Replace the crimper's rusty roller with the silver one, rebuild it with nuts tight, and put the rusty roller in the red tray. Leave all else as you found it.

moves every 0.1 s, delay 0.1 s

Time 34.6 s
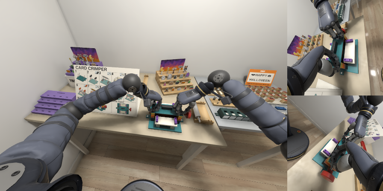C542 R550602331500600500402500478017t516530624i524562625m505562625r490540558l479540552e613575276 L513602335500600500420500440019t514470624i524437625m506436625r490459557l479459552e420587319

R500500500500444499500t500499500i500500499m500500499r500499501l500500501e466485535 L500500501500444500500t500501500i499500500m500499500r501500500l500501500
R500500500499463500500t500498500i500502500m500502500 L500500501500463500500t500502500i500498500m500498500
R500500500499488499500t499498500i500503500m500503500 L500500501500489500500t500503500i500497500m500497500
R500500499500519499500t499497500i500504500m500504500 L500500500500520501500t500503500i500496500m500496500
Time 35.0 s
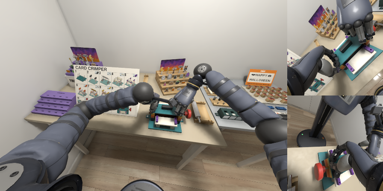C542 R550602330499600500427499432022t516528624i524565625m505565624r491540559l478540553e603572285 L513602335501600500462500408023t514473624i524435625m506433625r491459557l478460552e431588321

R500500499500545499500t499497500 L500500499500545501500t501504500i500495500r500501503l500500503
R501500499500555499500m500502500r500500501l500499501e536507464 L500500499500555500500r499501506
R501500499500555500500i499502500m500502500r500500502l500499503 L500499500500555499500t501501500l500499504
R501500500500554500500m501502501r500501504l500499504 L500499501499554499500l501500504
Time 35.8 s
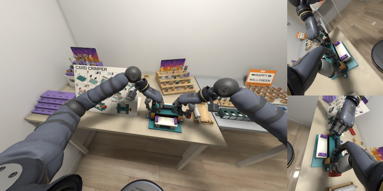C542 R551602330500600500428500569030t515524624i524569625m506569625r490540564l478539558e624574262 L513602335500600500406500533031t515476624i524430625m506430625r490460565l479461559e424583322

R499500500500552500500t500504500m500495500e485530507 L500500500500552500500t500495500i500504500m500505500
R500501501500553501500i500496500m500495500 L500500501500552500500t500495500i500504500m500505500
R501499501500536500500t500503500i500497500 L500500501500535500500t500501500i500502500m500501500e526487508
R500499500500511499500t500501500i500499500 L500500500500511500500t500495498m500501499r500500499l500500499
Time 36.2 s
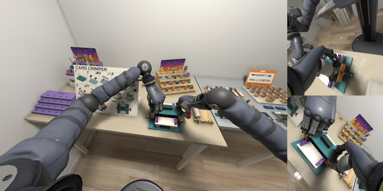C542 R550602330499600500488500599023t514527624i524565625m506564625r490540566l479539560e618583266 L513602335500600500448500586022t515472625i524435625m506435625r490460566l479461560e438579326

R499500500499482499500t501509498i499497499m500496498r500500498l500500498 L499500500500482500500t501485496i499506499m500506498r500500497l500500498e481496499
R499501500499459499500t502518495i499493498m499493497r500500497l500500497 L499500500501458500500t502476492i498511497m500511496l501500497
R500499500500449500500t503524492i498490497m499490496 L500500499501448500500t503476492i498511497m499510496r500500497e460510488
R500499500500448501500r500500497l501501497 L500500499500447500500t504477492i499512496m499511496r500500497l501499497
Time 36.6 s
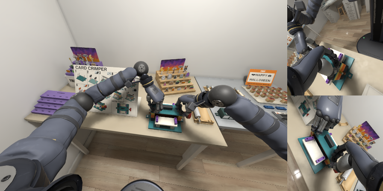C542 R551602330501600499443501582017t516530624i523563625m506561624r490540564l479539557e622581262 L513602336499600501414499551016t513469624i523436625m506438624r490460563l479461557e426580324

R500499501500448501500t501523492i498488496m500490496r500500497 L500500499500447499500r500500497
R500499501500447501500i499487496r500500497l501501498 L500500499500447499500t505478493i499510497m500509497r500500497l500500498e478508489
R500499500500446501500t500521493i499488496m500492497r500500497l500500498 L500500499500446499500t504481494i498508498m500507497r500500497l500500498e498523490
R500499500500444500500t499518494i499490497m500493497l500500498 L501500499500445500500t504485495i498506498m500506497l500500498e511525494
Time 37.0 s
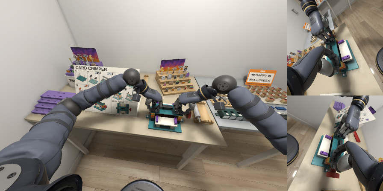C542 R551602330500600500401500516017t516530624i524563625m506561624r491540560l479540554e617580269 L513602336499600500403499474016t514469624i524437625m506438625r490460560l479460554e418585319

R500499500500443500500t499513496i499493498m500495498 L501500499500443500500t503490498i499504499m500504499
R499499500500442500500t500504499i500498499m500498499r500500501l500500501e468483537 L501500499501441500500t501497500i500501500m500501500r500500501l500500501
R499499500500446500500t500499500i500501500m500501500e474470532 L501499500501446499500t500501500i501499500m500499500
R500499500499468499500t500498500i500502500m500502500e486475518 L501500500501467499500t500501500i501498500m500498500
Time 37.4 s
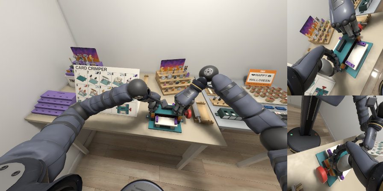C542 R550602330499600500422500437019t517529624i524564625m506562625r491540560l479540554e605572284 L513602335500600499454500411019t513471624i524436625m506437625r490460560l479460554e429589321

R501499500499495499500t499497500i500503500m500503500 L501500500501494500500t501502500i500496500m500497500
R501500499500525499500t500496500i500504500m500504500 L501500500500525501500t501503500i500495500m500496500
R501500499500548499500 L500500500500548501500t502505500m500495500r500500502l500500502
R501500499500557500500t500498500m500504500r500500502l500500502 L500499499500557500500r500500504
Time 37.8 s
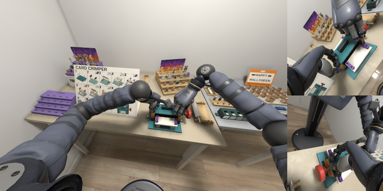C542 R550602330501600500407501462027t516525624i524569625m506566625r491540560l479540554e611572279 L513602335499600499431499427028t514475624i524431625m506432625r490460560l479460555e424588319

R500500500500557500500t499499500m500503500r499501503l500500503 L500499499500557499500t501502500r500500504
R500500500500555500500m500503500r500500504 L500499500500554498500r499499503l500500502
R500500499500553501500r500500502l500500502 L500499501500553498500i499500500r500500502
R500500499501551501500r500500502 L500499501500551499500r500500502l500500502
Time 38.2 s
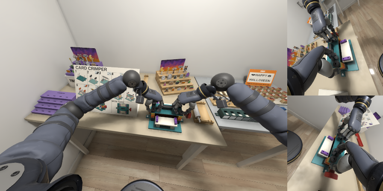C542 R551602330501600499410501543030t516524624i524569625m506569625r490540564l478540557e623573265 L513602335500600500400500502031t514477624i524430625m506430625r490460565l478460557e420586319

R500500499501549500500r500500502l500500501e506506488 L500499500500550500500l500500502
R499500500500550500500t499504500i500495500m501496500l501499502e492526500 L500500500500551500500t501495500i500504500m500504500l501501502
R499500501500553500500e483529511 L500500501500553500500
R500500501500549500500t500504500i500495500 L500500501500548500500t500495500i500504500m500504500
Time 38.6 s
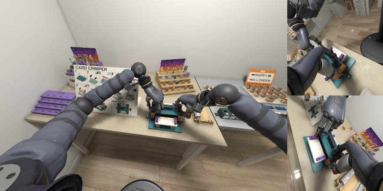C542 R550602330500600500465500594025t515527624i524566625m507567625r490540566l479539559e621580264 L513602335500600500430500571025t515473624i524433625m506433625r490460566l479461560e433582324

R500499500501529500500t500499500i499500500 L500500500500528500500t500498500i500501500m500501500
R500499500t501506498i499498499m499498499r500500499l500500499 Lt501491498i500504499m500503499r500500498l500500499
Rt502515496i499494498m499494498r500500497l500500497 L500500499500501500500t501482495i499508498m500507498r500500497l500500497
R500500500499500500500t503524492i499488496m499490496 Lt502475491i499511497m500511496
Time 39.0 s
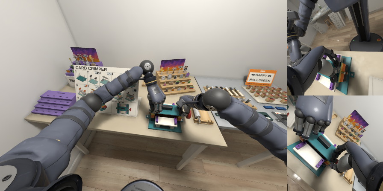C542 R550602330500600501490499599020t515529624i523563625m506564624r490540565l479539558e618582266 L513602336500600500450500587018t515470624i524437625m506436625r490460564l479461558e439580326

Rt502524492r500500497l501500497 Lr500500497l501499497
Rm500492497r500500497 Lt502476491i498510497m499511496r500500497
R500500500500494500500l501501498 L501500499500492500500t501478492i498509497m499510496r500500497l501499498
R500500501500476500500r499500497l500500498 L501500499501471500500t501479493i499508498m499509497r500500497l500500498e474505495
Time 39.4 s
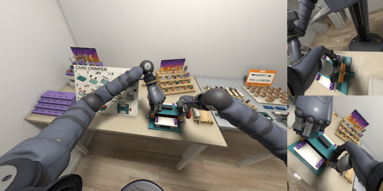C542 R550602330500600500487500599017t515530624i524561624m506563624r491540561l480539555e619582266 L513602335500600500446500584017t516469624i523438625m506437624r490460561l479460555e438581326

R500500501499460500500l500500498 L501500500501451500500t501482494i499507498m500507497l500500498
R500500500500453500500r500500497l500500498 L500500500500443500500t501485496i499505499m500506498r500499497l500500498
R500500501500452500500 L500500500500443499500t500488497i499503499m500504499l500499498
R500500501500454500500 L501501500500444499500t500491497i500502499m500503499
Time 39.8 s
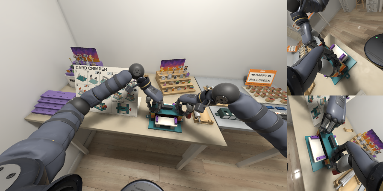C542 R550602330501600499429501570017t515530624i524561624m506563624r490540558l479540553e622580263 L513601335499600500402499521018t515470624i523437625m506437625r491459558l479460552e422583321

R500500501500455501500r500501499l500501499 L501501500500445499500t500493498i500501499m500502499r499499499e488513490
R500500501500455501500 L500501500500445500500t501495498r499498500l500499500
R500500501500454500500t502517495i498493498m500494498 L501500501499445500500t501495499i500501500r500499500
R500500501500453500500t500506498i499497499m500498499 L501500501500444500500t501498500m500501500r501500500l500501500e526507506
